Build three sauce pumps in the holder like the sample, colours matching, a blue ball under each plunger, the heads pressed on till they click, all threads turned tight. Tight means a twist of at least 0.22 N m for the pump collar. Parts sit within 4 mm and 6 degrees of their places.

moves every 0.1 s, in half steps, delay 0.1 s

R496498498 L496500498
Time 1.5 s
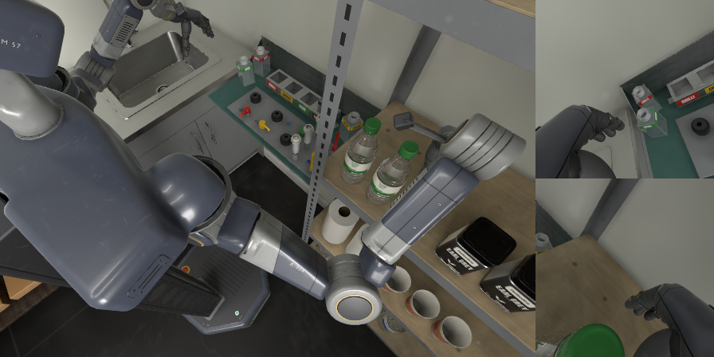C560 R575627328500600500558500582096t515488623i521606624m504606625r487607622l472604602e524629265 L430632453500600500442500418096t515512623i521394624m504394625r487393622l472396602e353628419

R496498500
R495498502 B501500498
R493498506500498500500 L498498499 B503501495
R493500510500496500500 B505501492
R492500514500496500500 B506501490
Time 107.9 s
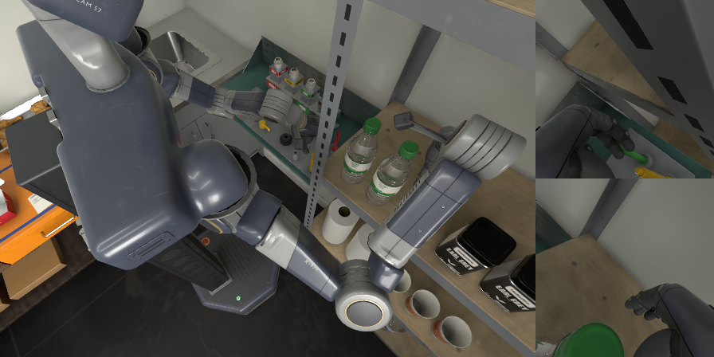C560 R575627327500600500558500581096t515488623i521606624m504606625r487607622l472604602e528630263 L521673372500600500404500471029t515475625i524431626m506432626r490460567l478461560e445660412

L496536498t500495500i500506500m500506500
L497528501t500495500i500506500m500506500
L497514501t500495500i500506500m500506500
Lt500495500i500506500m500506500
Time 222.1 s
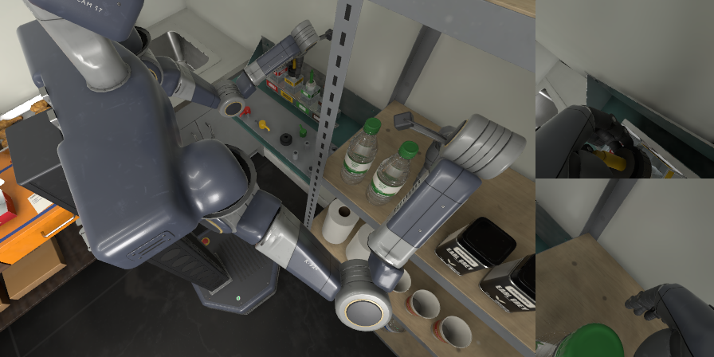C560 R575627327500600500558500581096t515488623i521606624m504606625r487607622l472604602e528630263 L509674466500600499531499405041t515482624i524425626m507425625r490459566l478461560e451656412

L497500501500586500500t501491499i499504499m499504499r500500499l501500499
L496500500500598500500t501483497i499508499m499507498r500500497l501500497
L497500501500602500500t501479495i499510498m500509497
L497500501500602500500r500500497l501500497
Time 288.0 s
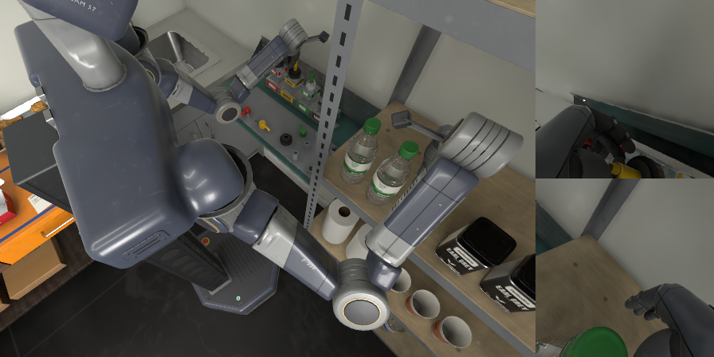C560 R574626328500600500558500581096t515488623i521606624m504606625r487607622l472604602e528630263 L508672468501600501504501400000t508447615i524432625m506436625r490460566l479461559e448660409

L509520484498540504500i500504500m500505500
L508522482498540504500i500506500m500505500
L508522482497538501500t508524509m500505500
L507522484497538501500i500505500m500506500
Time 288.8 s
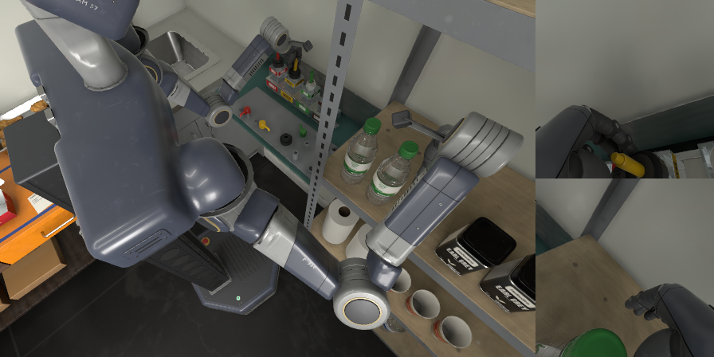C560 R574626328500600500558500581096t515488623i521606624m504606625r487607622l472604602e528630263 L508672469501600502451502413000t504455618i524437626m506446626r490460566l479461559e440664410

L505520480497506501500t513487496i497517494m499512492r500500497l501500497
Lt513483493i497520492m499514491
Lt513483493i497521492r500500497
L501498498500500500500m499514492r500500497l501500497
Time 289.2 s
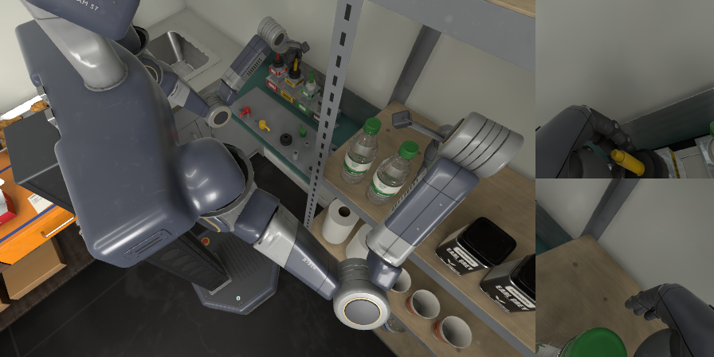C560 R574626328500600500558500581096t515488623i521606624m504606625r487607622l472604602e528630263 L508673468501600502449502414000t505451617i523437626m504447624r490460563l479461557e439664410

hold
Lm501516491r500500497
L496500489t509485494i498514495m498518491r500500497l500500498
Lt509486493
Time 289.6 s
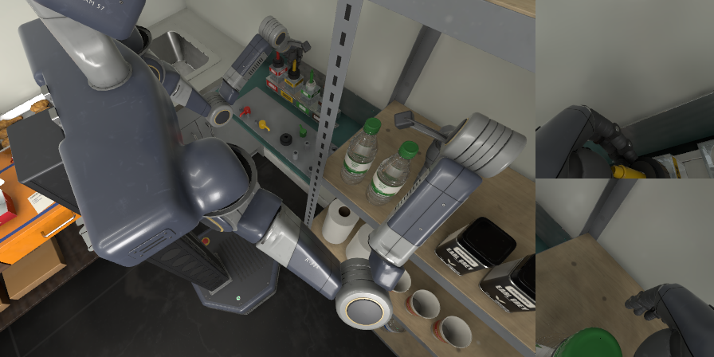C560 R575627328500600500558501581096t515488623i521606624m504606625r487607622l472604602e528630263 L509672469501600503449503414000t509449618i522446624m505445626r491460559l480461554e439664410

L495496496500500500500t509485493m499519490r499499498l500499498
Lt509484492i497515494m499520489
Ll500499499
Lt508485491i498514494m496520489r500499499l500499499
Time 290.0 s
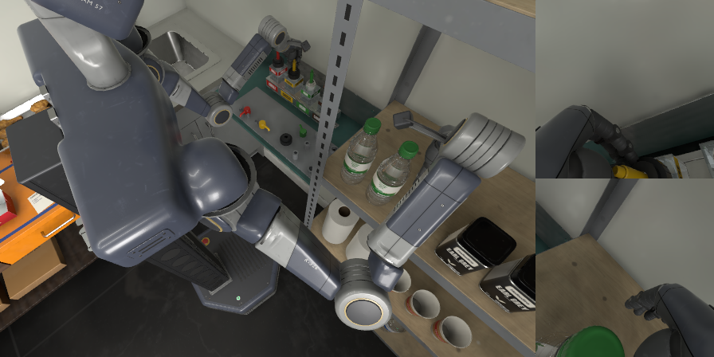C560 R575627328500600500558500581096t515488623i521606624m504606625r487607622l472604602e528630263 L509672470501600503450503414000t510449618i521447624m507444627r490459557l479460552e439664410

hold
Li498514493r500499499l500499499
Lm495520490r500499499
Li497514494m495519490l500499500
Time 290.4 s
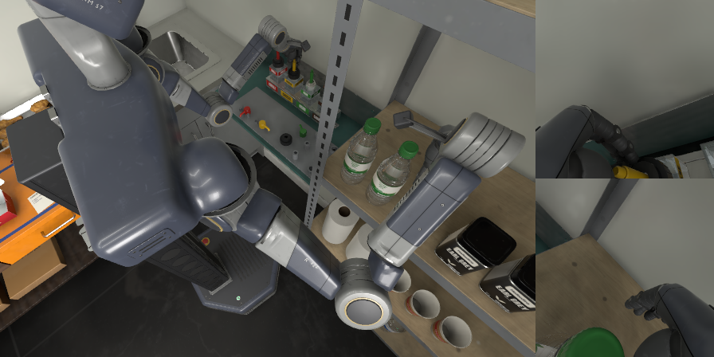C560 R574627328500600500558500581096t515488623i521606624m504606625r487607622l472604602e528630263 L509672470501600503450503414000t511449618i520448624m509445627r490458556l478459551e439664410

L495502491t508487491m494518491r500499500
L497512481496498500500t506500497i501504498m495508495r500500502l500501501
L499520473493486501500t504523503i502486501m497490499r500501504l501501503
L502520472492448503500t504537505i502479501m497475501r500502508l501502507
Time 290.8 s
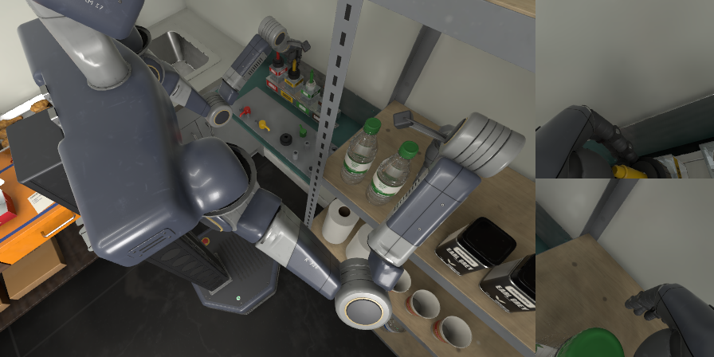C560 R574627328500600500558500582096t515488623i521606624m504606625r487607622l472604602e528630263 L509673469501600502454502411000t512447614i523444625m507443627r490458558l478459552e439664409

L502516477495408502500t504544508i502476500m499476501r500501505l501502507
L505514478497390503500t505551510i500484500m499484500
L506516472498398504500t505555510i500494500r500500502l500500502
L511518470500438504500t506559510m500500499l500500501
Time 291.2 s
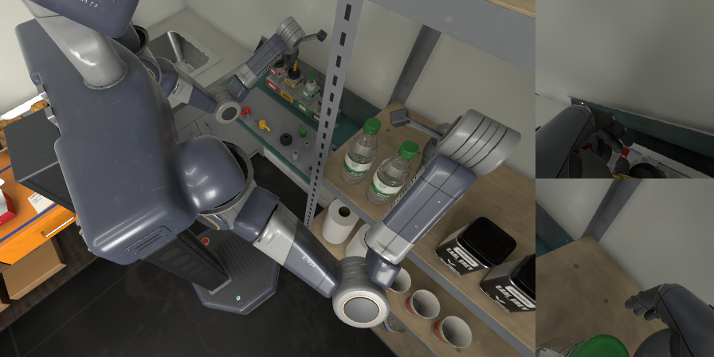C560 R573626329500600500558500582096t515488623i521606624m504606625r487607622l472604602e528630263 L506672470502600501526500403020t513455613i524421625m506420627r490459564l479461559e452657409

Lt508560507i500501500m500501499r500500502
Lt510563504r500500502
Lt512563503m500501499
Lt512561502
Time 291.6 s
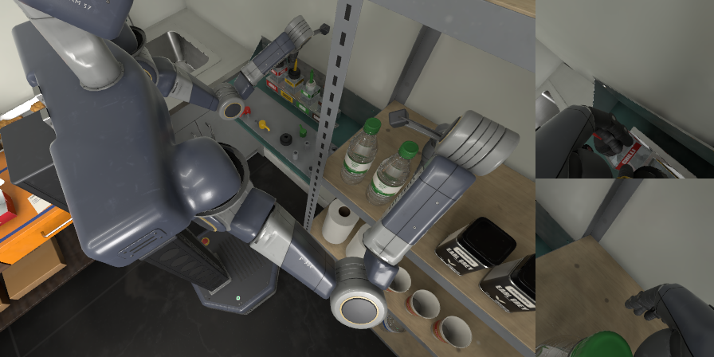C560 R573626328500600500558500582096t515488623i521606624m504606625r487607622l472604602e528630263 L505671470502600503535502406022t513459619i524422625m506421626r490459566l479461559e453655409

Lt507539506i500505500m500506500
Lt503525505m500506499
L527534470496504505500t503521505i500505500m500506500
L522530475496506505500t503520507i500505500m500506500
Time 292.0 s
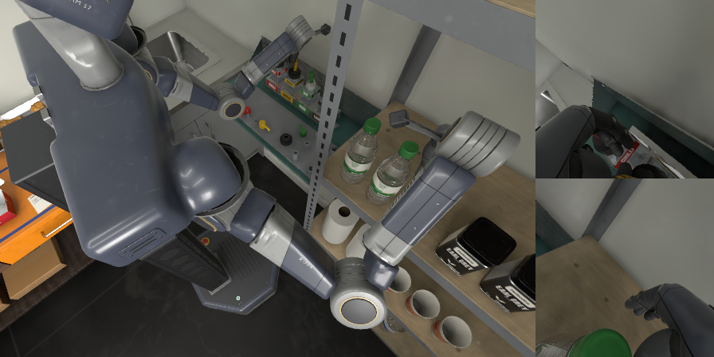C560 R573626328500600500558500581096t515488623i521606624m504606625r487607622l472604602e528630263 L507671469502600502533501406008t511450615i524427625m506427625r490459566l479461559e454655409

L515526481496508505500t504520509i500505500m500505500
L515524482498520504500t505520510i500505500m500506500
L514524484498532504500t504520510i500505500m500506500
L511522485498538505500t505519510i500505500m500505500
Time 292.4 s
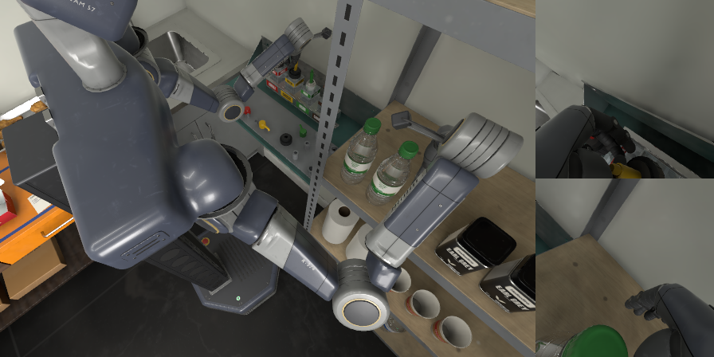C560 R574626328500600500558500581096t515488623i521606624m504606625r487607622l472604602e528630263 L508672468502600501519500402000t510445614i524433625m506434626r490459566l479461559e451658408

L508522486498538505500t505519510i500505500m500506500
L508522486498538504500t506518510i500505500m500506500
L506524487497536501500t506517510i500501500m500506500
L506524487497528501500t507515509m500507499
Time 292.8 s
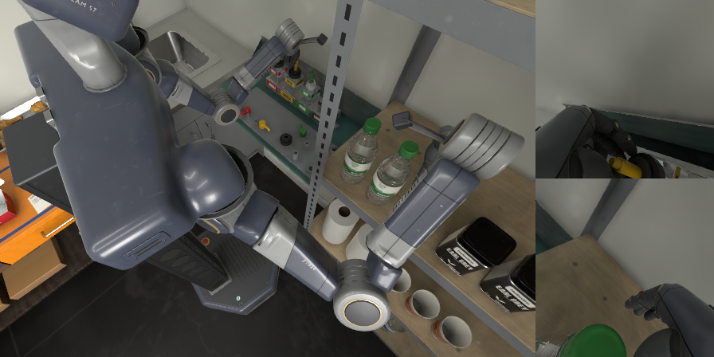C560 R574626328500600500558500581096t515488623i521606624m504606625r487607622l472604602e528630263 L508672468501600501492501400000t508445616i524436626m506438627r490459566l479461559e446661408

L506522487497520503500t507513508m500508498
L500500500500494500500t507512507m500509498
Lt508515507i499503499m500505498
Lt506509504i499506499m500507497r500500498l500499499
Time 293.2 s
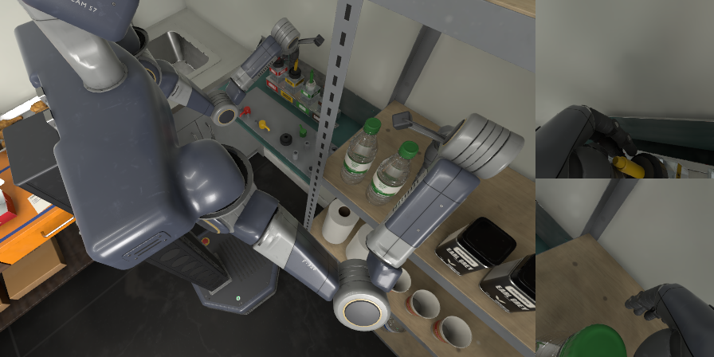C560 R575627328500600500558500581096t515488623i521606624m504606625r487607622l472604602e528630263 L508671468501600502490502400000t509448620i524436626m507441628r490459566l479461559e446661409

Lr500500497l500500498
Ll501500497
L504506491t506508504i500501500r500500498l501500498
L507506484496498500500t506517505i500495500m499498498r499500500l501500500
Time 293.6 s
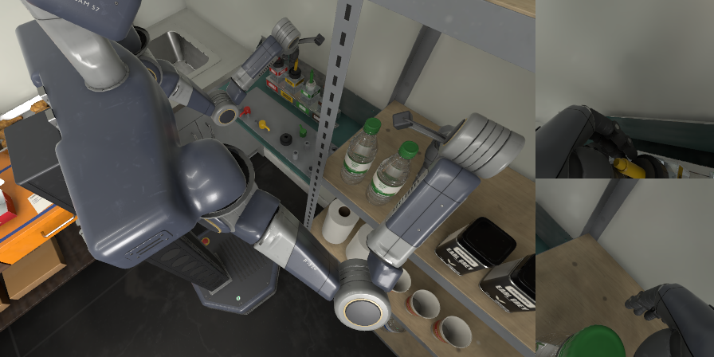C560 R574626328500600500558500581096t515488623i521606624m504606625r487607622l472604602e528630263 L508671468501600502491502400000t509447619i523440625m507441628r490460563l479461557e446661408

L508510477495482502500t506530505i500487500m500487498r500500502l500500502
L510522478495442502500t506537506i500484500m500483498
L509530480497420501500t506543507i500487500m500485499r500500502l500500502
L510528478499448502500t508549508
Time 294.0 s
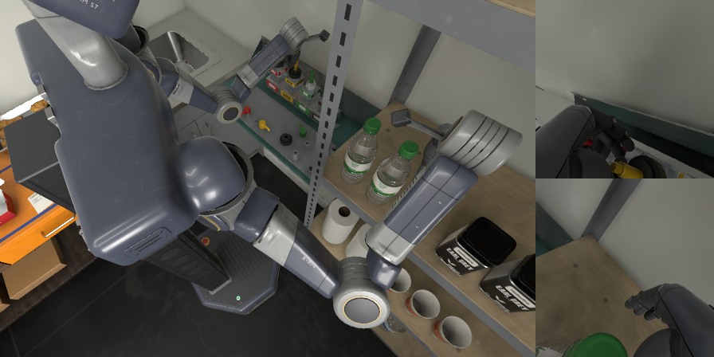C560 R573626329500600500558500582096t515488623i521606624m504606625r487607622l472604602e528630263 L508672468502600501527500404008t511448615i524424625m507425626r490460565l479461559e453656408

L513526477497482503500t509556508
L515526476497498503500t509562507
Lt507564506
Lt513563505
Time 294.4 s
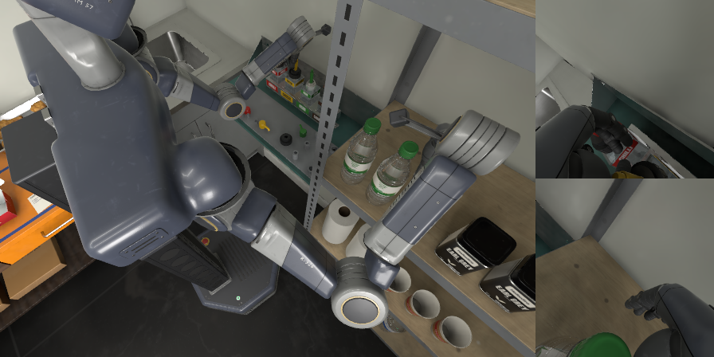C560 R573626329500600499558500582096t515488623i521606624m504606625r487607622l472604602e528630263 L506672470502600501536500407018t513455617i524422625m507422626r490460566l479461559e454655409

Lt513562503
L523532464t511562502
Lt509563502
Lt507564501
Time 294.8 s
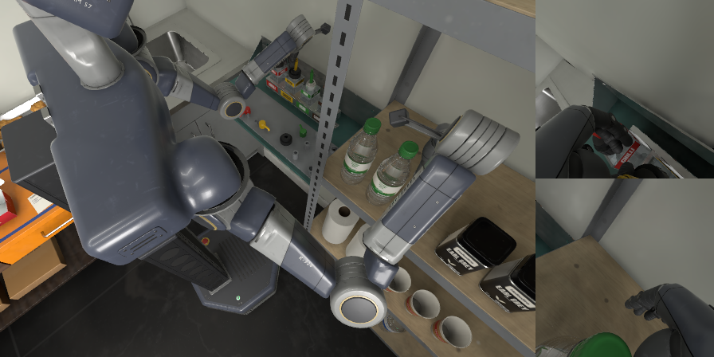C560 R573626328500600500558500582096t515488623i521606624m504606625r487607622l472604602e528630263 L506671470502600501536500407018t514455619i524422625m507422626r490460566l479461559e454655409

Lt507564501
Lt504563501
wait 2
Lt506563501
Lt506562501
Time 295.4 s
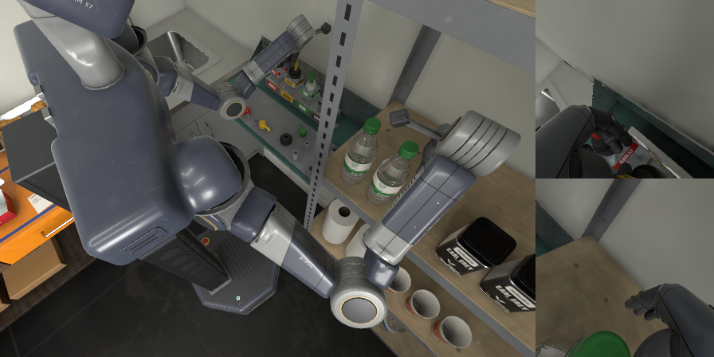C560 R573626328500600500558500582096t515488623i521606624m504606625r487607622l472604602e528630263 L507671470503600502536501407018t512455619i524422625m507422626r490460566l479461559e454655409

hold
Lt506561502
Lt505543506i500502500m500503500
L521534463496504505500t504525507i500505500m500505500
L520534465496506505500t504521506m500505500
L518532471498506505500t504521508i500505500m500505500
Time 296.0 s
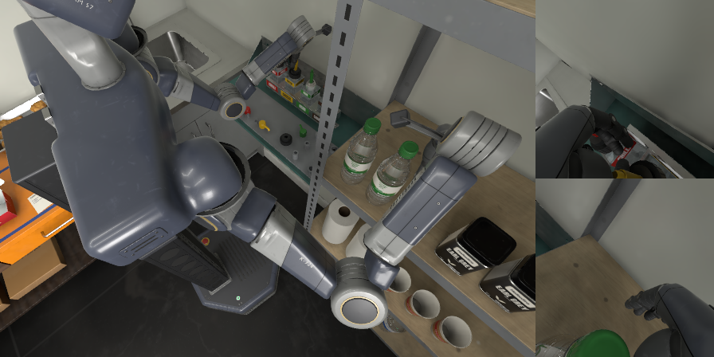C560 R574626328500600500558500581096t515488623i521606624m504606625r487607622l472604602e528630263 L508672468502600500534500406005t511446614i524426625m507426626r490460566l479461559e454655408

L514528478498508504500t504522510i500505500m500506500
L513526482498518504500t504522512i500505500m500506500
L514524484498530504500t504522512i500505500m500506500
L512524483498536504500t504521512i500505500m500506500
